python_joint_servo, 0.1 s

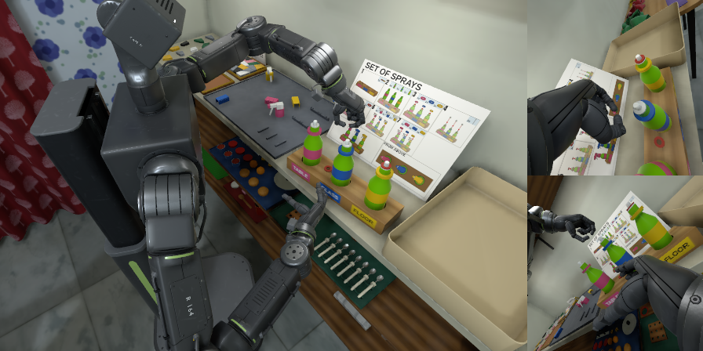R joints -9 48 -21 126 119 -22 10, 375 -72 937, -14 99 0, 99 14 0, 81, tips 13 -10 103, 18 89 104, 3 90 105, -11 90 102, -24 88 86. L joints 102 33 -90 106 73 -70 51, 532 35 1046, 0 2 -100, -90 43 1, 2, tips 15 -28 90, 15 -49 91, 5 -36 59, -8 -34 52, -18 -33 47. Torso joints 684. Base. Camera 181 -604 1569, 12 69 -71, 98 -21 -4
right.servo_j([-0.154, 0.831, -0.364, 2.204, 2.084, -0.388, 0.181])
right.gripper.move(0.081)
right.move_thumb(0.013, -0.010, 0.103)
right.move_index(0.018, 0.089, 0.104)
right.move_middle(0.003, 0.090, 0.105)
right.move_ring(-0.011, 0.090, 0.102)
right.move_little(-0.024, 0.088, 0.086)
left.servo_j([1.780, 0.583, -1.569, 1.851, 1.275, -1.224, 0.897])
left.gripper.move(0.002)
left.move_thumb(0.015, -0.028, 0.090)
left.move_index(0.015, -0.049, 0.091)
left.move_middle(0.005, -0.036, 0.059)
left.move_ring(-0.008, -0.034, 0.052)
left.move_little(-0.018, -0.033, 0.047)
torso.move(0.684)
base.move(0.000, 0.000, 0.000)

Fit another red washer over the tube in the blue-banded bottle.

right.servo_j([-0.153, 0.831, -0.366, 2.204, 2.083, -0.387, 0.182])
left.servo_j([1.775, 0.512, -1.597, 1.840, 1.235, -1.213, 0.971])
left.gripper.move(0.000)
left.move_thumb(0.015, -0.031, 0.091)
left.move_index(0.016, -0.044, 0.092)
left.move_middle(0.005, -0.037, 0.063)
left.move_ring(-0.009, -0.034, 0.055)
left.move_little(-0.018, -0.033, 0.050)
